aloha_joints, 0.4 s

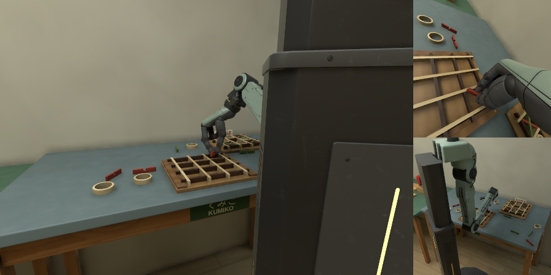R joints -28 -4 123 26 -98 -36, 360 263 60, -10 -6 -99, 27 96 -8, 4, tips 19 43 149, 31 65 150, 8 67 149, -13 50 71. Torso joints 676. Base. Camera -403 154 278, 96 17 -22, 18 -98 0
[-0.487, -0.068, 2.153, 0.450, -1.705, -0.631, 0.03, 0.019, 0.043, 0.149, 0.031, 0.065, 0.150, 0.008, 0.067, 0.149, -0.013, 0.050, 0.071, 0.676, 0.000, 0.000, 0.000]

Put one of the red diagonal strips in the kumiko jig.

[-0.491, -0.064, 2.125, 0.446, -1.699, -0.632, 0.00, 0.019, 0.048, 0.147, 0.030, 0.062, 0.149, 0.008, 0.065, 0.149, -0.013, 0.049, 0.072, 0.676, 0.000, 0.000, 0.000]
